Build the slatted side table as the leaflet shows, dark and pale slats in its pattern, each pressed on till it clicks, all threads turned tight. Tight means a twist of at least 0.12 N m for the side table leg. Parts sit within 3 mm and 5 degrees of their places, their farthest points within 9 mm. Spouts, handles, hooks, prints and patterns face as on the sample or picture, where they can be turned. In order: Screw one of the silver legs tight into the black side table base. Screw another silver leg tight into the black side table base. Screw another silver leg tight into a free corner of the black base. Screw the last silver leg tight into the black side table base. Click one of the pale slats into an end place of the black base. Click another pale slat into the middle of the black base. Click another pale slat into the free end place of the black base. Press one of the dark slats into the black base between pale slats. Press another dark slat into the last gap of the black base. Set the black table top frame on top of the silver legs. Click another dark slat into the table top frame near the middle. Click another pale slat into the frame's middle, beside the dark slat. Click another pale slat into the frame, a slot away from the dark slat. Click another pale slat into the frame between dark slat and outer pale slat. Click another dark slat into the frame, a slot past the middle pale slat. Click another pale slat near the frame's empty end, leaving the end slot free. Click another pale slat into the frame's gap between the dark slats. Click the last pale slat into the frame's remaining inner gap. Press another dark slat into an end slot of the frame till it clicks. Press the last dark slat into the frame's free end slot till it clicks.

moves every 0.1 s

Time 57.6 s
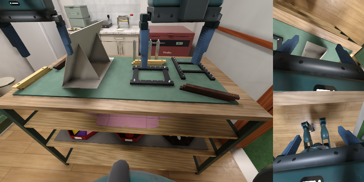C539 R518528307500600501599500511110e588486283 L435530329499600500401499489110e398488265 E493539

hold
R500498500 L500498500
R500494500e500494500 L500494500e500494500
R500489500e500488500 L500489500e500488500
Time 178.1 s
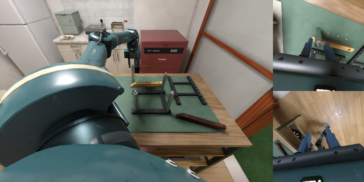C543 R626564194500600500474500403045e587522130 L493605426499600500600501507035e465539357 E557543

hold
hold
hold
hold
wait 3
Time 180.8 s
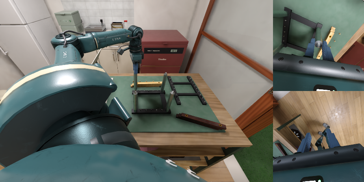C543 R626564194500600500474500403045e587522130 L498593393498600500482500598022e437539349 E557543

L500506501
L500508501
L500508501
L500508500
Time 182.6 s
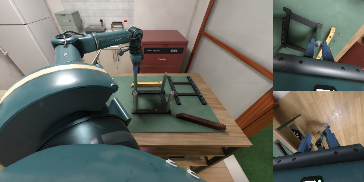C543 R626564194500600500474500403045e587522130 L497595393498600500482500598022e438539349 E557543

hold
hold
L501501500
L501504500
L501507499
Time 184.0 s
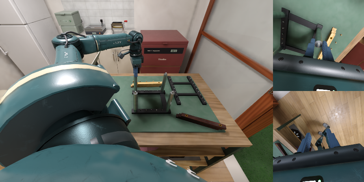C543 R626564194500600500474500403045e587522130 L498599393498600500489500599022e438539350 E557543

L501502500500542499500
L501502500500550499500
L501502500500553500500
L501502501500555500500
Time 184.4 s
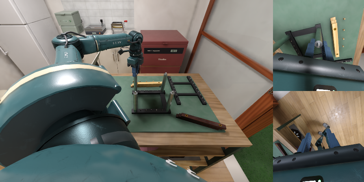C543 R626564194500600500474500403045e587522130 L498599393498600500552501585022e438539350 E557543

L501502501500555500500
L501502500500555499500
L501502500500554499500
L501502500500554500500
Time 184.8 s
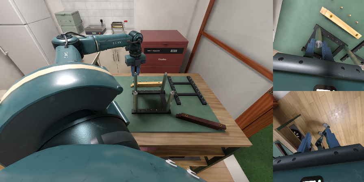C543 R626564194500600500474500403045e587522130 L497599393498600500597502524022e438539350 E557543

L501502501500555500500
L501502501500554500500
L501502501500554500500
L501502501500555499500
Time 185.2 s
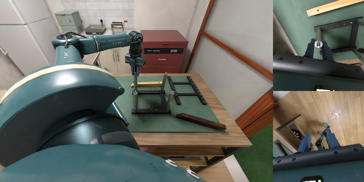C543 R626564194500600500474500403045e587522130 L497599393498600501590502457022e438539350 E557543

L501502500500555499500
L501502500500554500500
L501502501500554500500
L501502501500555500500
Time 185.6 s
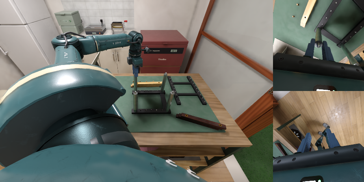C543 R626564194500600500474500403045e587522130 L497599393498600501524501403022e437539350 E557543

L501502500500554500500
L501502500500554500500
L501502500500555500500
L501502500500554500500
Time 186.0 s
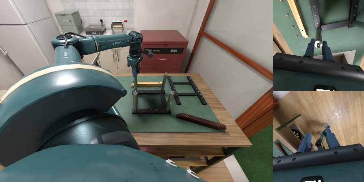C543 R626564194500600500474500403045e587522130 L497599393499600501449500414022e437540349 E557543

L501502500500554500500
L501502500500555500500
L501502500500555500500
L501502500500554500500
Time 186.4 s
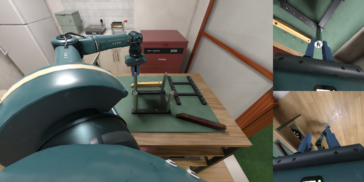C543 R626564194500600500474500403045e587522130 L497599393499600501406499465022e437540349 E557543

L501502500500554500500
L501502500500554500500
L501502500500554500500
L501502500500551500500
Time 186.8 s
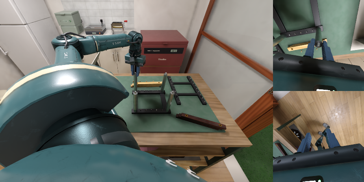C543 R626564194500600500474500403045e587522130 L497599393499600500413499549022e437540349 E557543

L501502500500533500500
L501502500500513500500
hold
hold
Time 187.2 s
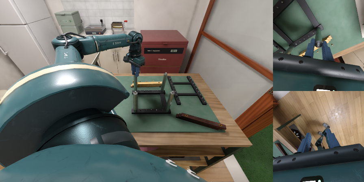C543 R626564194500600500474500403045e587522130 L497599393499600500431499572022e437540349 E557543

L500500500
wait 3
L501501500500497500510
L501502500500490500509
L500502500500472500500
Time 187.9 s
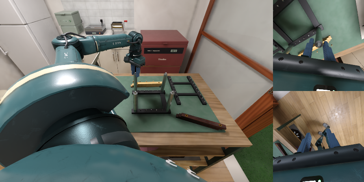C543 R626564194500600500474500403045e587522130 L498600393499600500426499568031e437540349 E557543

L500501501500454500500
L500500500500445500500
L500500500500444500500
L500500500500443500500
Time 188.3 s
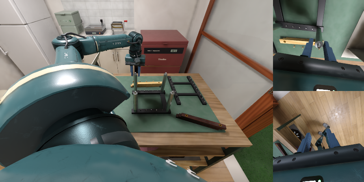C543 R626564194500600500474500403045e587522130 L498600393499600500400499502031e437540349 E557543

L500500500500443500500
L500500500500443500500
L500500500500443500500
L500500500500443500500
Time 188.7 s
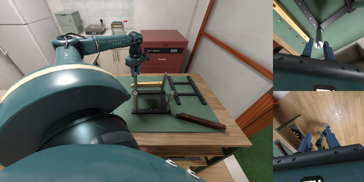C543 R626564194500600500474500403045e587522130 L498600393499600501431499427031e437540349 E557543

L500500500500443500500
L500500500500443500500
L500500500500443500500
L500500500500443500500
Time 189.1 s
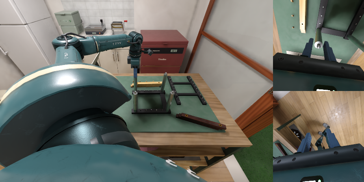C543 R626564194500600500474500403045e587522130 L498600393498600501507501400031e437540349 E557543

L500500500500443500500
L500500500500444500500
L500500500500443500500
L500500500500443500500
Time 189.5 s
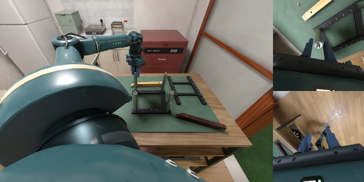C543 R626564194500600500474500403045e587522130 L498600393498600500578501437031e437540349 E557543

L500500500500443500500
L500500500500443500500
L500500500500442501500
L500500500500443501500
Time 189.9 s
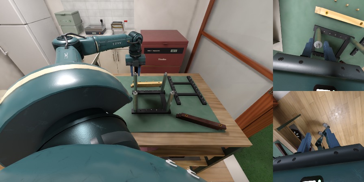C543 R626564194500600500474500403045e587522130 L498600393498600500599502516031e438540350 E557543

L500500500500444500500
L500500500500443500500
L500500500500442500500
L500500500500442500500
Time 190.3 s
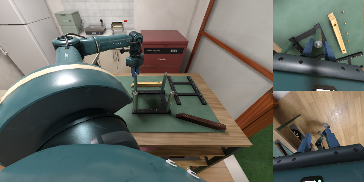C543 R626564194500600500474500403045e587522130 L498600393498600500555501583031e438540350 E557543

L500500500500443500500
L500500500500444500500
L500500500500447500500
L500500500500466500500
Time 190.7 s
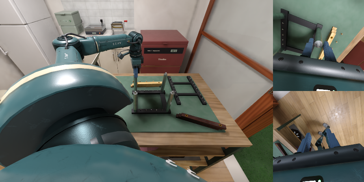C543 R626564194500600500474500403045e587522130 L498600393499600500487500599031e437540349 E557543

L500500500500487500500
hold
hold
L500500500500502500469
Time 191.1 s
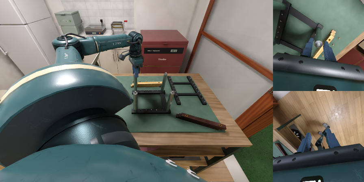C543 R626564194500600500474500403045e587522130 L498600393499600500467499594031e437540349 E557543

L500500500500508500500
L500500500500527500500
L500500500500546500500
L500500500500555500500
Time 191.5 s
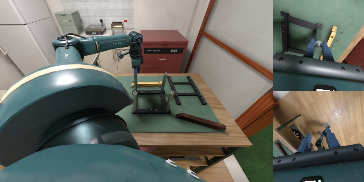C543 R626564194500600500474500403045e587522130 L498600393499600500503500600022e437540350 E557543

L500500500500557500500
L500500501500557500500
L500500501500557500500
L500500501500557500500
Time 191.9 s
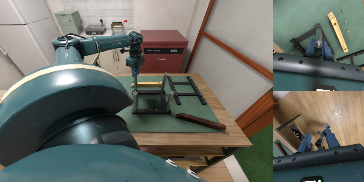C543 R626564194500600500474500403045e587522130 L498600393498600500575501566022e438541350 E557543

L500500501500557500500
L500500501500557500500
L500500501500557500500
L500500502500557500500
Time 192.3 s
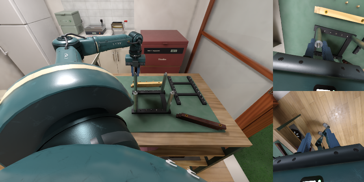C543 R626564194500600500474500403045e587522130 L497600393498600500599502489022e437541350 E557543

L501500502500557500500
L501500501500558500500
L501500501500555500500
L501500501500542500500
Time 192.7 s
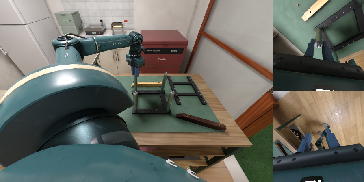C543 R626564194500600500474500403045e587522130 L497600393498600500560502420022e437541349 E557543

L501500501500528500500
L502500501500521500500
L502500501500519500500
L502500501500518499500
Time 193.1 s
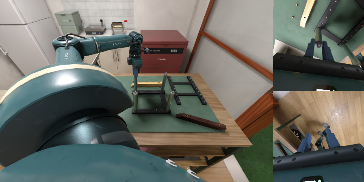C543 R626564194500600500474500403045e587522130 L497600393498600501528501404022e438541350 E557543

L502500501500521499500
L502500501500534499500
L502500501500548499500
L502500500500556499500
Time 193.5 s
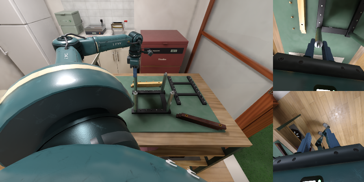C543 R626564194500600500474500403045e587522130 L497600393498600501480500402022e437541349 E557543

L502500500500557499500
L502500500499557500500
L502500500499557500500
L502500500499557500500
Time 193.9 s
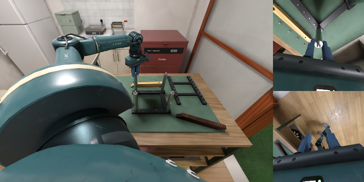C543 R626564194500600500474500403045e587522130 L497600393498600501414499449022e437541349 E557543

L501500499499557500500
L501500499499557500500
L501500499499558500500
L501500499499558500500
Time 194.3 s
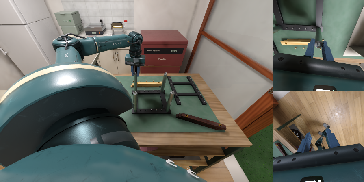C543 R626564194500600500474500403045e587522130 L497600393498600501404498529022e437541349 E557543

L500500499499554500500
L500500499499534500500
hold
L500500500500502500500
